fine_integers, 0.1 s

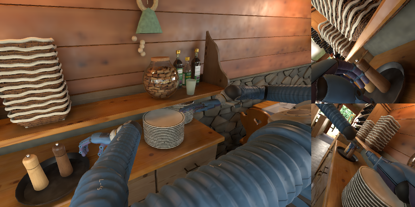R 430 198 1132, 1 44 -90, 42 81 40, 31, tips 62 120 84, 27 161 111, 4 173 117, -18 163 112. L 515 755 1083, 24 44 -86, -42 -76 -50, 59, tips 14 -4 143, 23 -78 142, 6 -77 143, -11 -78 138. Camera -116 731 1558, 83 -40 -39, -45 -89 -4
42971,19816,113228,-6428,-29056,-6764,3148,6212,12012,8399,2714,16067,11062,412,17253,11734,-1846,16310,11199,51494,75488,108265,-25412,6575,-1763,5868,1449,-381,14345,2339,-7754,14233,644,-7745,14263,-1052,-7793,13757

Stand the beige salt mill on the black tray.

42965,19787,113167,-6433,-29056,-6759,3130,6220,12043,8420,2711,16116,11012,439,17230,11790,-1853,16313,11196,49096,72832,111958,-25426,6580,-1714,7024,1544,276,14182,2338,-8398,14228,642,-8385,14157,-1023,-8470,13755
